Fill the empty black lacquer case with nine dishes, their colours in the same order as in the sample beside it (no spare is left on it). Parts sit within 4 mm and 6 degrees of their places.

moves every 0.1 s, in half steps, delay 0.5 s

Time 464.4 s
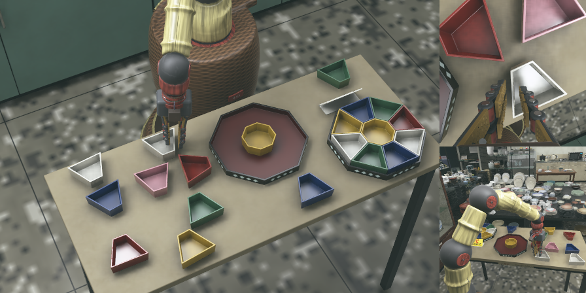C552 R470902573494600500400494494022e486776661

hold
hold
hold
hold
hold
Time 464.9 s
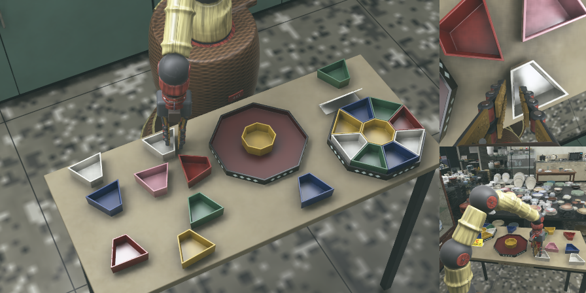C552 R470902573494600500400494494022e486776661

hold
hold
hold
hold
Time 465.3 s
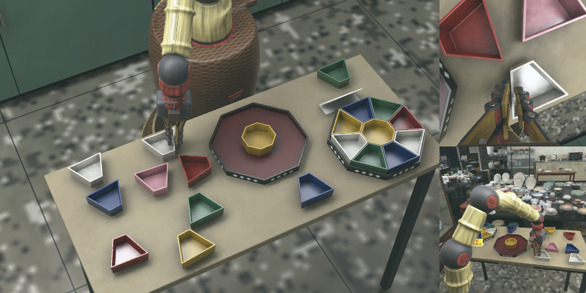C552 R470902573494600500400494494004e486776661

hold
hold
hold
R502494502
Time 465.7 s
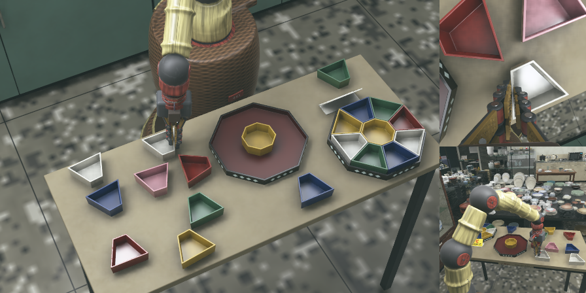C552 R470902573494600500400494494003e486776661

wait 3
R500474502
R502454502
R506436502
R516438503500504500500
R542444496500520500500
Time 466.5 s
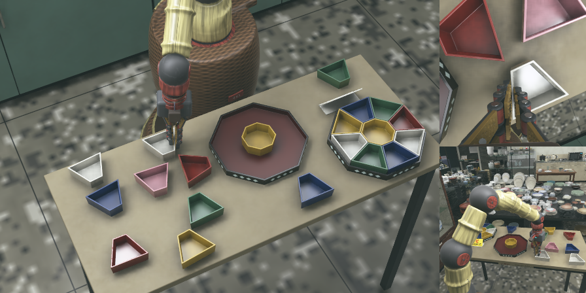C552 R470902573494600500400494494003e486776661

R566456491500540500500
R579470489500556500500
R576482491500566500500
R572488491500570500500
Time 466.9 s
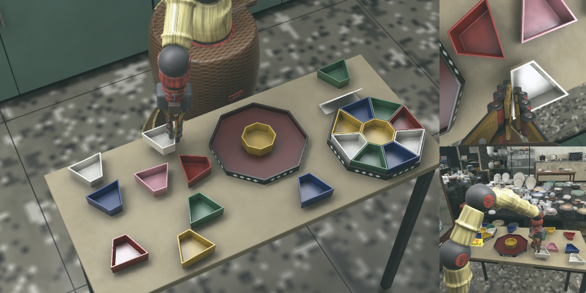C552 R471893573494600500400494494003e486774664

R570492491500572498500
R572494491498572498500
R572496491498572498500
R572496491500572500500
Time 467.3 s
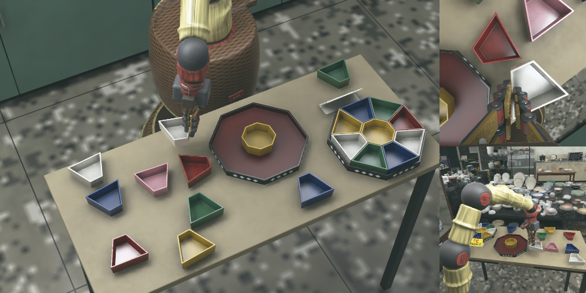C552 R484886570494600502403494524003e490773666

R572496491500572500500
R572496491500572500500
R574496491500572498500
R574496491500572498500
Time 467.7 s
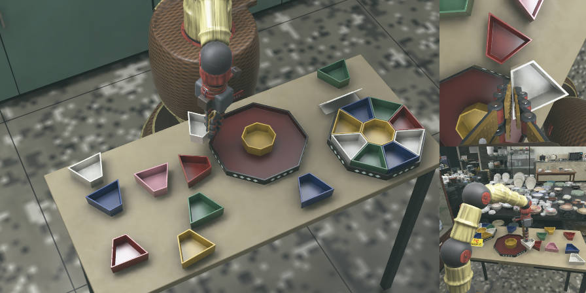C552 R499885568495600504428494569003e495774662

R572496491498572500500
R572496491498572500500
R572496491500572500500
R574500491500572498500
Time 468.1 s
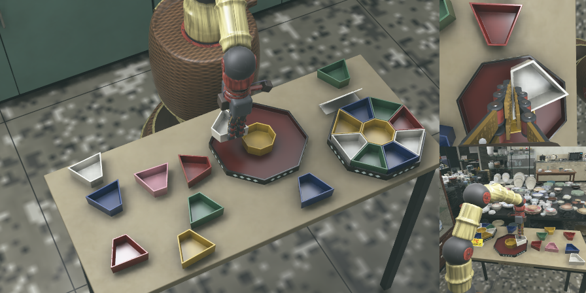C552 R514885565497600507471493595003e499776658

R577504489500570498500
R572510491500554500500
R564512491500536500500
R544514496498518498500
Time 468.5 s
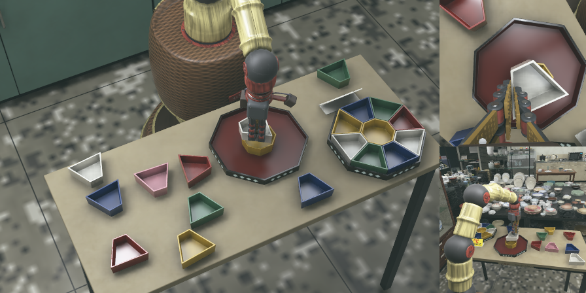C552 R529885563500600507522494597003e504778655

R520508499
R504504502
R498498502500500500500
hold
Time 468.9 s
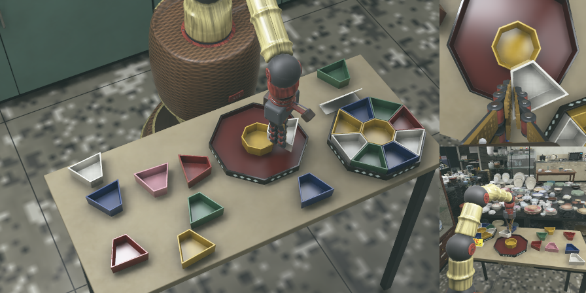C552 R544887560502600506560494579003e510781651

hold
hold
hold
hold
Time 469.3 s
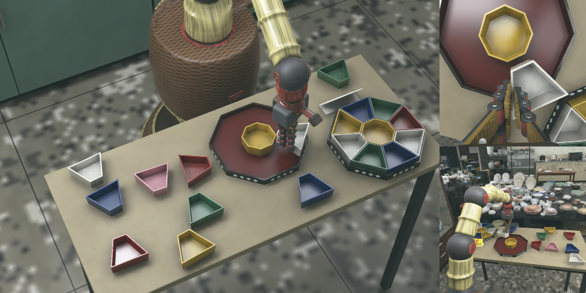C552 R548889559503600505565494576003e513783649

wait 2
R498498502
R498504502
R498506502500500498500
R498508502
R496506502498502498500
R496506502
R498506504
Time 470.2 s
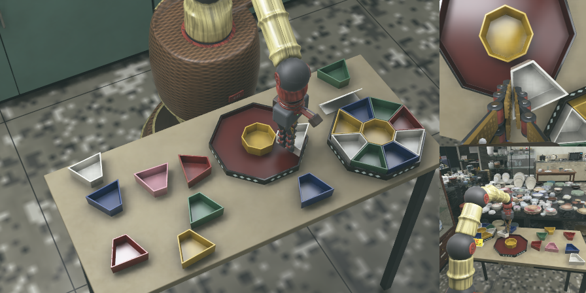C552 R548889559503600505565494576003e513783649

R498506504
R498506502
R496506502
R496508504
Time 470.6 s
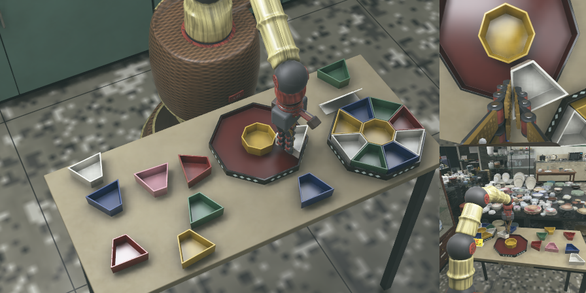C552 R548892559504600505565494576003e512783649

R496508504
R498506502
R498506502
R500508502
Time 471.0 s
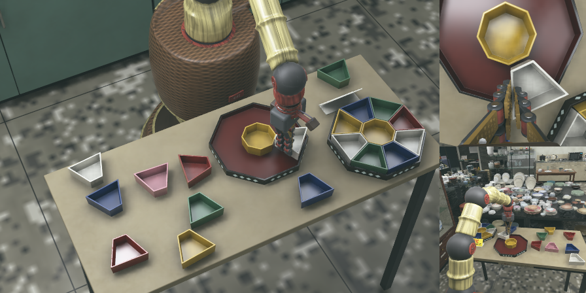C552 R547894559504600505565494576003e512783648

R500508502
R500506502
R498506502
R498506502
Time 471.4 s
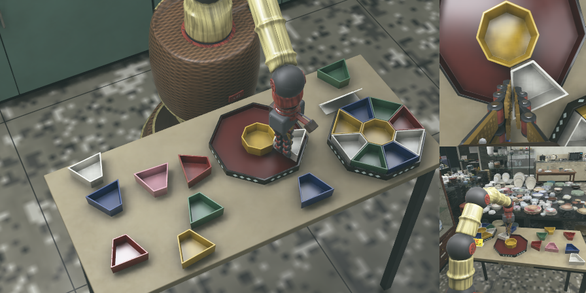C552 R547896560504600505565494576003e512784648

R500508502
R500504502500500500516
R500500502
hold
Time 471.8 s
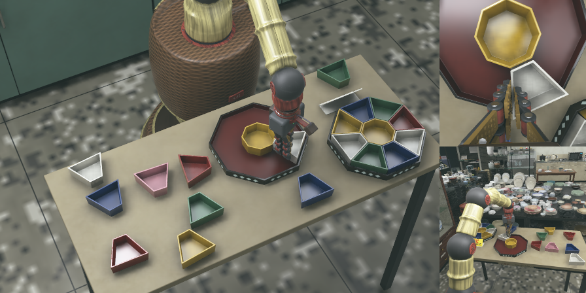C552 R547898560504600505565494576003e513784647

hold
hold
hold
hold
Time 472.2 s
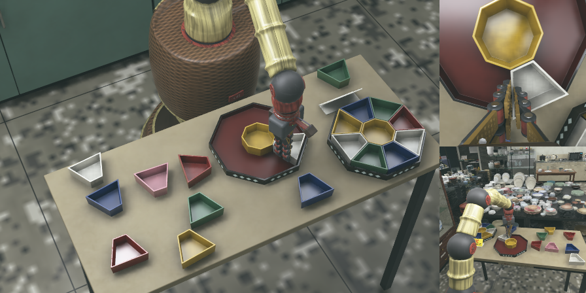C552 R547900560504600505565494576003e513785646

hold
hold
hold
R498476502
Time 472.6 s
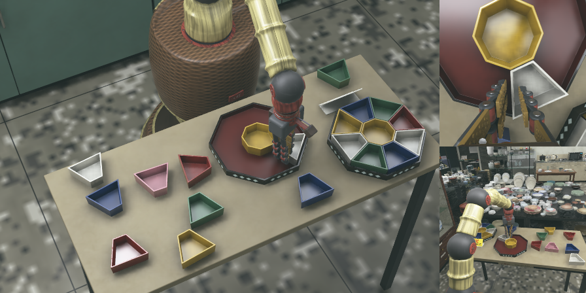C552 R547901560504600505565494576022e513785646

R496456500500498500500
R482444495498492500500
R464454492496482504500
R443464485492464508500
R429474481487446511500
R421484480487436515500
R421490480489434520500
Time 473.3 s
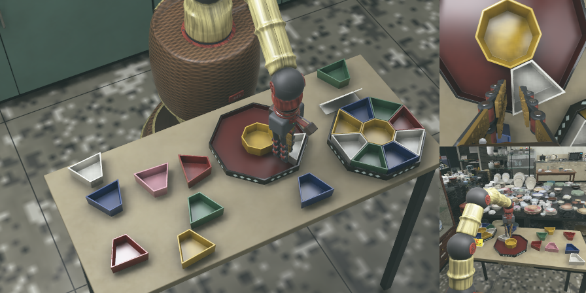C552 R547896559504600505565494576022e512784648

R421492480491434522500
R421496480493434524500
R421496480497434524500
R421498482499434526500
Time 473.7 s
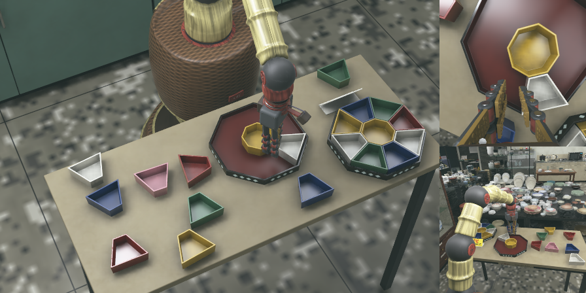C552 R536889556499600500545501589022e509781651

R421500480503434528500
R423504481505438530500
R425508481505446528500
R429514483505458522500
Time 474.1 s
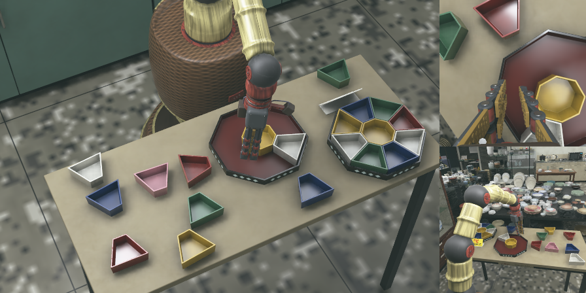C552 R520888552488599490499510600022e505779654

R450514488503476514500
R472514493502490506500
hold
R498500502
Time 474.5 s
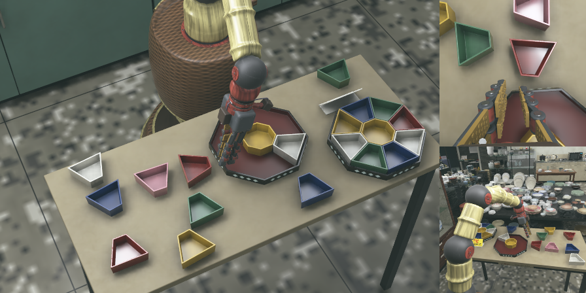C552 R501889548475595483448501586022e501779653

hold
hold
hold
R500500502
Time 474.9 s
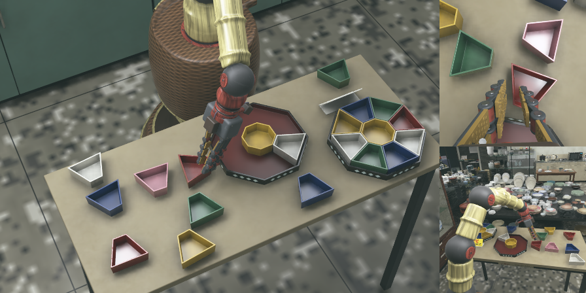C552 R493892545470594481436495576022e500780652

R498504500
R498508500
R498506500498500502500
R498506500
R498506500
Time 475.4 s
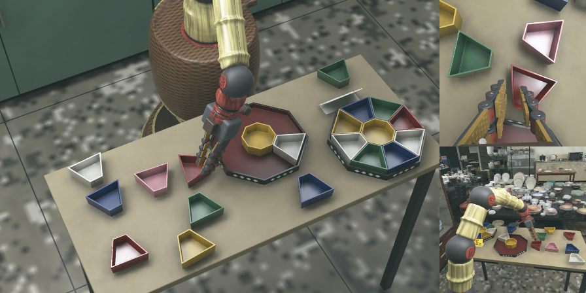C552 R492893545470594481436495576022e500780651

R496506500
R496506500
R496506502
R498506502
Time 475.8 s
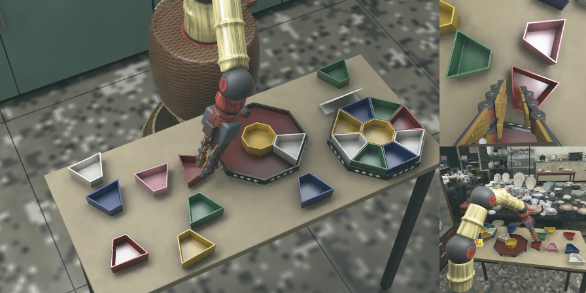C552 R492895544469593481436494576022e500781650

R498506500
R496506500
R496506500
R496506500
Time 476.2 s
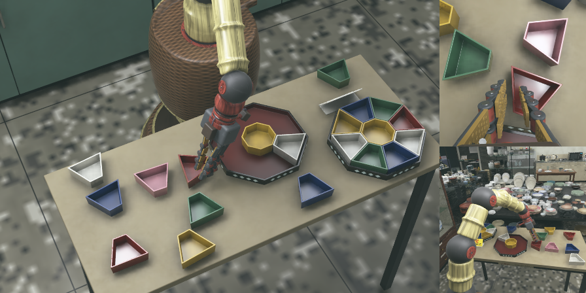C552 R491897544469593481436495576022e500782649

R498508500
R498508502
R498506502
R496504500498502500500
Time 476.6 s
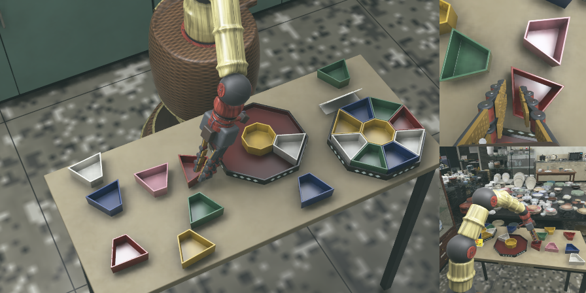C552 R490899544469593481436495576022e500783648

R498502500
hold
hold
R500496504500500500478
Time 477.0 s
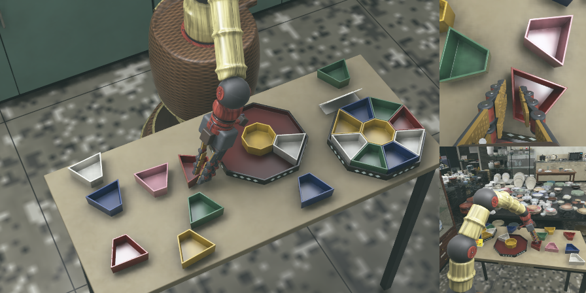C552 R490901543469593481436495576022e499784647

hold
R500496502
hold
hold
hold
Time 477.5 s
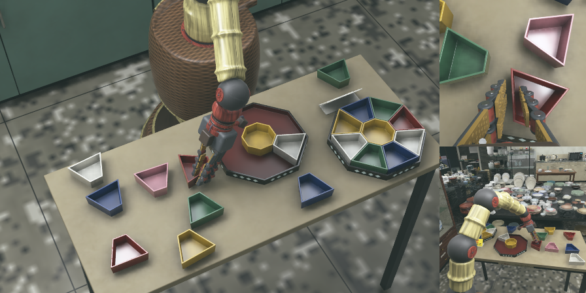C552 R489902543469593480436495577022e499784647

hold
hold
hold
hold
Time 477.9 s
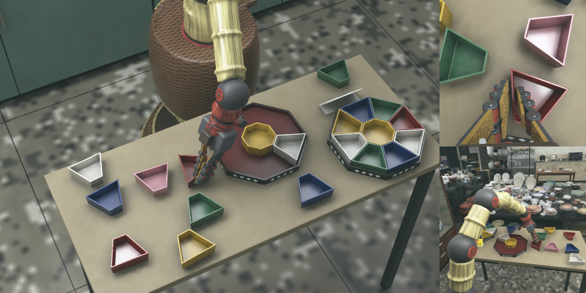C552 R489902543469593481437495577005e499784647

hold
hold
hold
hold
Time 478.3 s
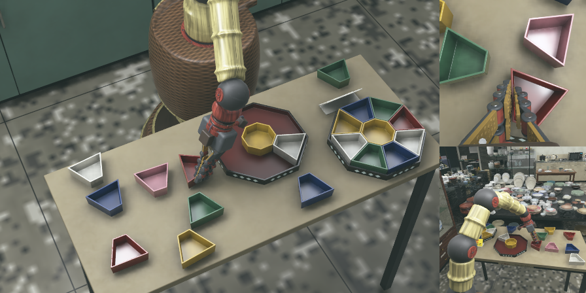C552 R489902543469593481437495577003e499784647

R502496504
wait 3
R502474502
R502450502
R506432506500498500500
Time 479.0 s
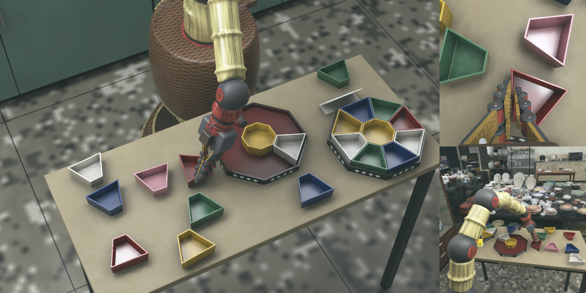C552 R489902543469593481436495577003e499784647

R511434515500492500500
R529444527500472500500
R542458538500450502500
R544474542500434502500
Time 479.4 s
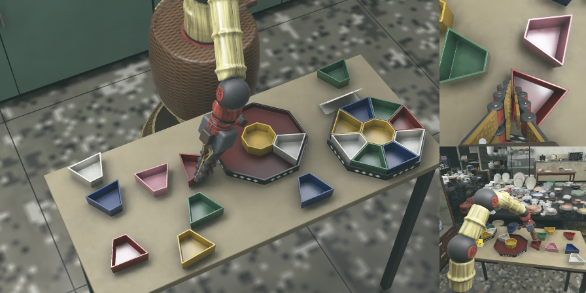C552 R489900543469593480436495577003e499784647

R540482536502428500500
R537490532502426500500
R537492532502426500500
R539494534502426500500
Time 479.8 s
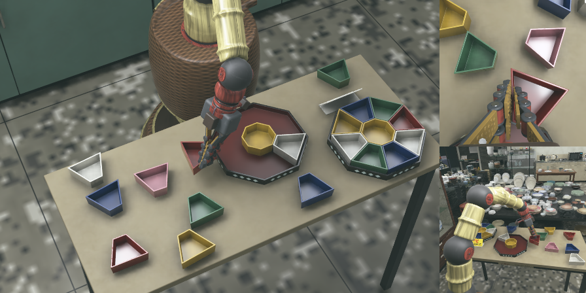C552 R493888546472593476427495568003e499778655

R539492534500426500500
R537494534500426498500
R537494534500426498500
R539496534502426500500
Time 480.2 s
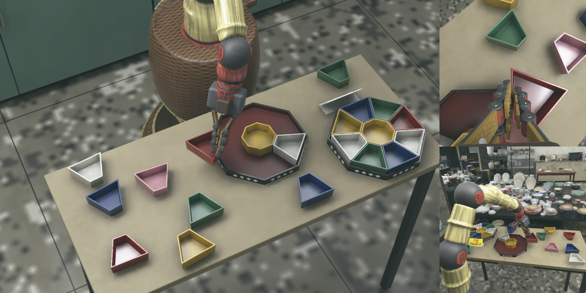C552 R503886554489593465402494517003e497771670

R539496534502424500500
R539496534502424500500
R536496536500426498500
R536498536500426500500
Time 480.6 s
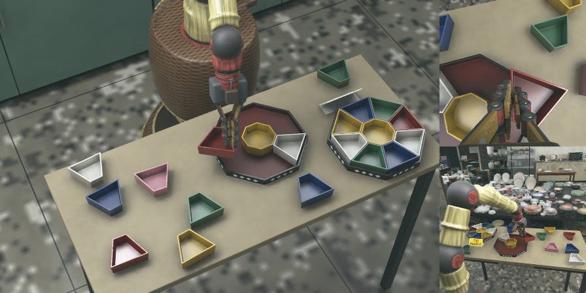C552 R510885560506593464404495471003e496769676

R536496536500424500500
R536496536502424500500
R536498536502426498500
R536498536500426498500
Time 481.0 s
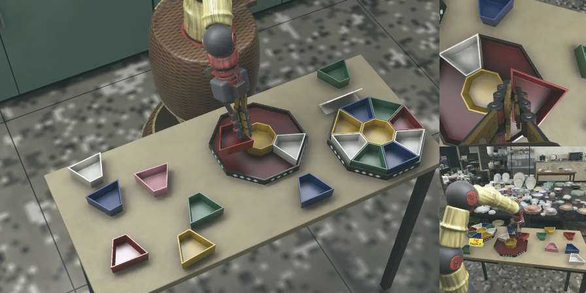C552 R519885567525593474437495422003e494769677

R536498536500426498500
R536498536500424500500
R536500536500426500500
R538500538500426500500
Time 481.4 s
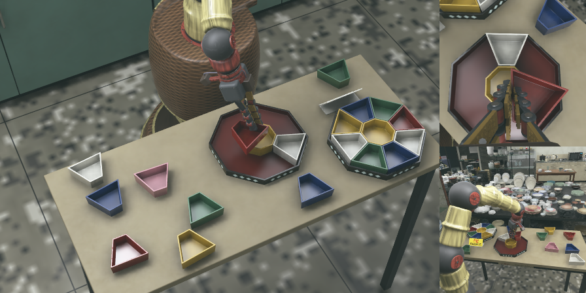C552 R526885573534593488479496402003e495770675

R538502540500428500500
R542506542500438498500
R542512542500452498500
R529512531500474498500
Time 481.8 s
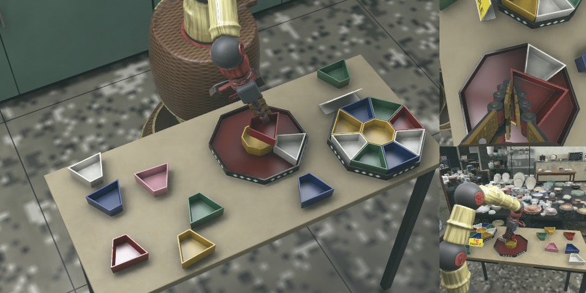C552 R534885581535593510538496407003e497773667

R513510517500490500500
R504504506
hold
hold
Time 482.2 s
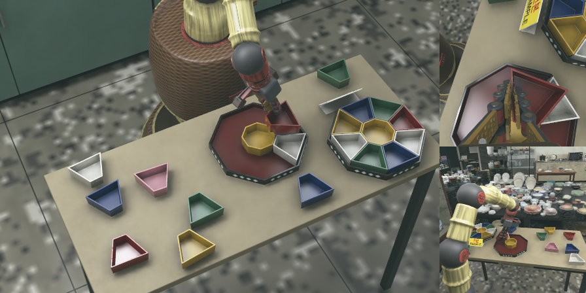C552 R543887589528593525574496433003e502775664

hold
hold
hold
R498498500
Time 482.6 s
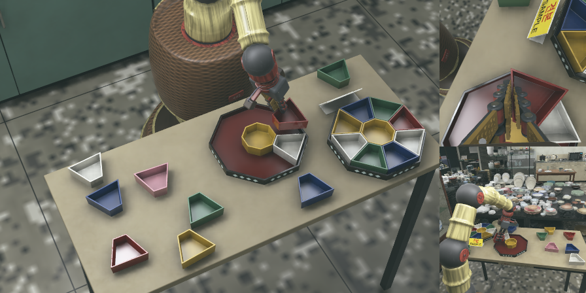C552 R545889591526593526577496436003e503775663

hold
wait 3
R500500504
R500504504500502498500
R500508504
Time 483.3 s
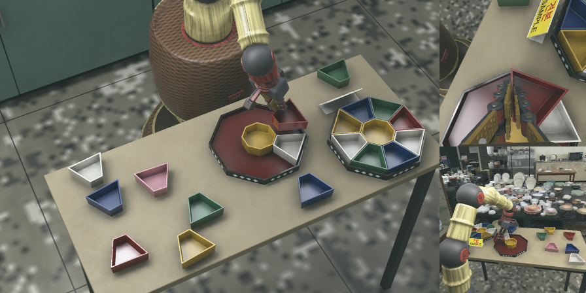C552 R545889591527593526577496436003e503775663

R500508504498502498500
R500508504
R498506502
R498506500
R498506498
R498506498
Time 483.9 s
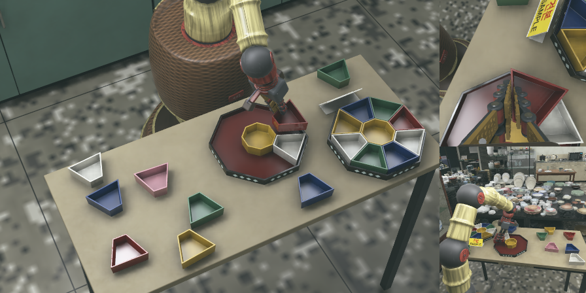C552 R545891591528593526576495435003e503776663

R496506500
R496506500
R498506500
R500508500
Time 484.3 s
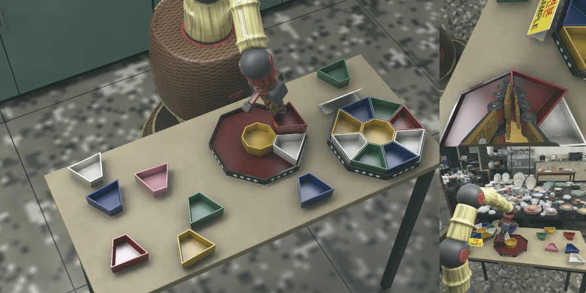C552 R545894591528593525576495435003e503776662

R500508502
R498508502
R498506502
R498508502
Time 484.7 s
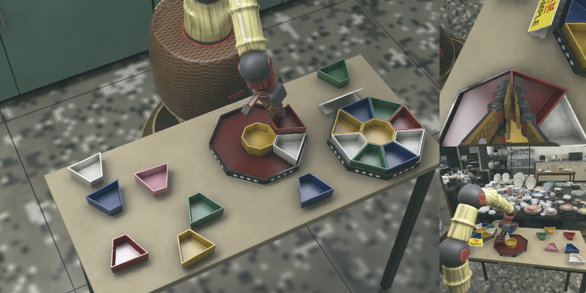C552 R544895591528593525576495435003e503777661

R500508502
R500508502
R500506502500500500516
hold
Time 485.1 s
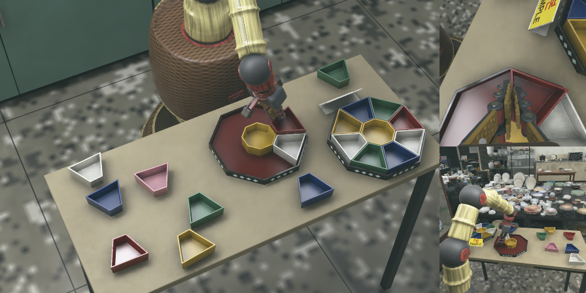C552 R544898590528593525576495435003e503778660

hold
hold
hold
hold
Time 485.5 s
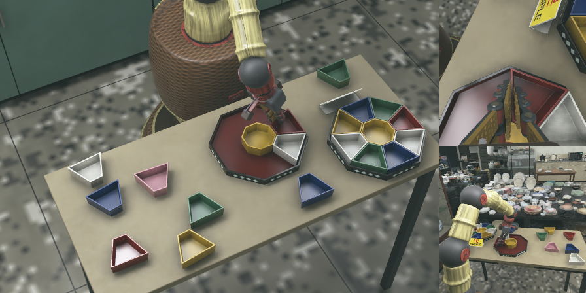C552 R544900590528593525576495435003e504778659

hold
hold
hold
R492474496
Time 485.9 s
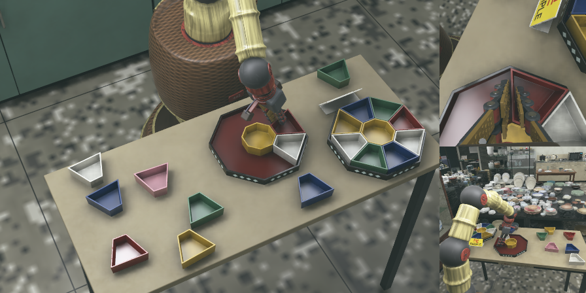C552 R544900590528593525576495435019e504778659

R486450491
R488438493500502500500
R496444506500508500500
R517454527502524502500
R536464550502542504500
